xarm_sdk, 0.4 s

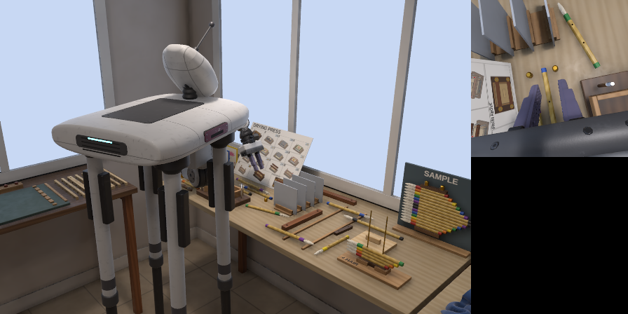R 674 -27 931, -17 -49 -85, -94 34 -1, 26. Base. Camera -1072 -856 1665, 83 45 -33, 48 -88 -1
arm.set_servo_cartesian([674.0, -27.0, 931.0, -179.5, -31.5, -110.2])
arm.set_gripper_position(201)
base.move(0.0, 0.0, 0.0)

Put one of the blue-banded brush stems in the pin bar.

arm.set_servo_cartesian([722.9, 52.0, 876.5, -179.7, -30.3, -110.2])
